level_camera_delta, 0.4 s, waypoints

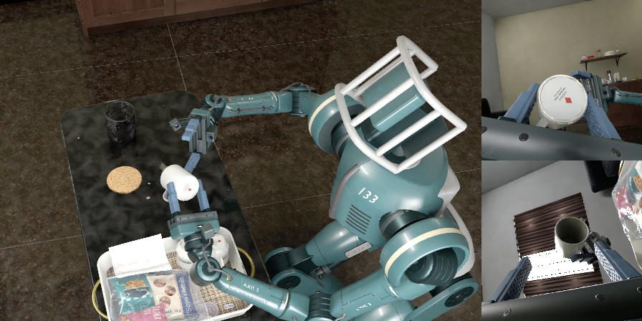R -72 1234 1128, -27 -15 -95, 4 99 -16, 94. L -72 1226 1011, -27 -42 87, 83 35 43, 65. Camera 1483, 4 74 67, 100 -5 0

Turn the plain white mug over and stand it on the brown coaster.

R489499491492502491500 L493487512510504511490
